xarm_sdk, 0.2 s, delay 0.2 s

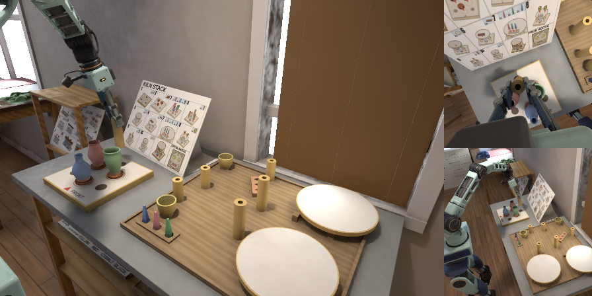R 574 414 205, 25 -6 -97, -17 -98 1, 29. Base. Camera 55 -403 539, 73 52 -44, 59 -81 2
arm.set_servo_cartesian([574.5, 413.9, 204.7, 179.3, -14.9, -9.8])
arm.set_gripper_position(179)
base.move(0.0, 0.0, 0.0)

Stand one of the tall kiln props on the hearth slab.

arm.set_servo_cartesian([575.6, 424.7, 150.8, 179.9, -15.0, -9.2])
arm.set_gripper_position(124)
base.move(-0.1, 0.1, 0.0)
